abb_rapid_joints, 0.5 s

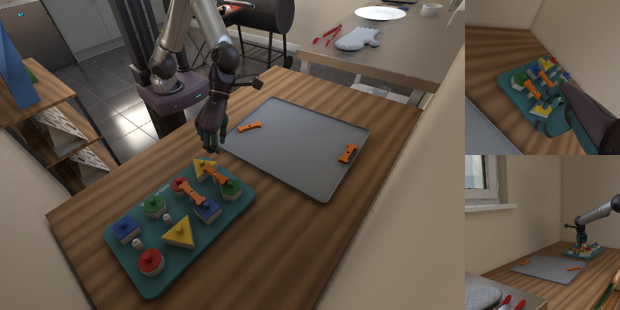R joints -37 34 -52 92 -8 46 66, 580 -100 105, 0 -1 -100, 40 -92 1, 28, tips 15 25 125, 24 68 125, 6 69 125, -10 41 65, -22 40 59. Torso joints 536. Base. Camera 1000 -356 564, -56 41 -72, 64 77 -7
MoveAbsJ [-36.8,33.9,-52.1,92.0,-8.3,46.2,65.6], vmax, fine, tool0;
g_MoveTo 28.2;
Set_thumb [14.9,25.3,124.5];
Set_index [24.1,68.4,125.4];
Set_middle [6.5,68.7,125.2];
Set_ring [-9.7,40.6,65.4];
Set_little [-21.8,39.7,58.9];
Set_torso [536.2];
Set_base [0.0,0.0,0.0];

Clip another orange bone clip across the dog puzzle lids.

MoveAbsJ [-56.8,21.5,-53.4,106.3,-18.8,38.6,65.3], vmax, fine, tool0;
g_MoveTo 28.4;
Set_thumb [14.9,25.4,124.5];
Set_index [24.1,68.3,125.4];
Set_middle [6.5,68.6,125.2];
Set_ring [-9.7,40.6,65.5];
Set_little [-21.1,38.7,59.3];
Set_base [-0.1,-0.1,0.0];
